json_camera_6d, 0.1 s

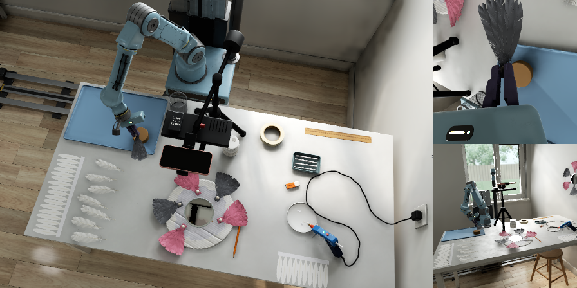R -348 -44 1630, 34 74 58, -94 26 22, 7. Base. Camera 1617, 4 -40 -92
{"arm": {"position": [-0.348, -0.044, 1.630], "rotation": [-0.009, 0.619, -0.786, -0.940, 0.261, 0.217], "gripper": 0.007}, "base": [0.000, 0.000, 0.000]}

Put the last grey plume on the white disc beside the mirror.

{"arm": {"position": [-0.320, -0.004, 1.609], "rotation": [0.021, 0.631, -0.775, -0.925, 0.306, 0.225], "gripper": 0.006}, "base": [0.000, 0.000, 0.000]}
